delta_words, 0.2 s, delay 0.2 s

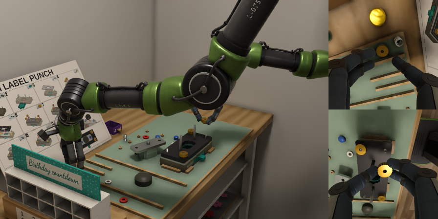R 139 502 1194, 0 100 0, 92 0 -38, 15, tips 0 -16 145, 12 15 146, -12 17 147. L -249 572 1000, 0 100 -1, -55 1 84, 28, tips 0 23 145, 12 -21 146, -12 -22 147. Base. Camera 630, 1 37 93, 100 -2 0

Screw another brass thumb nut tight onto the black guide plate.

R right 9 down 12 away 13 ccw 1 close 15t500510496i500491497m500488496 L right 0t500499500i500500500m500500500 B500500500
